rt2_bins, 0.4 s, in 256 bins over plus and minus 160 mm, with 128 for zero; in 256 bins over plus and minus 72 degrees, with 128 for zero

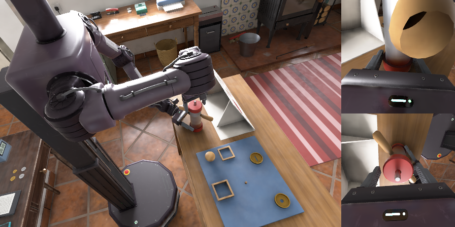R 460 30 962, 0 -1 -100, -99 -13 0, 87. L 457 34 811, 60 -76 -24, -79 -62 0, 70. Base. Camera 237 -579 1703, 10 63 -77, 94 -30 -13

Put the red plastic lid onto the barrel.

0 128 128 128 128 128 215 54 128 128 128 128 128 128 116 128 128 128
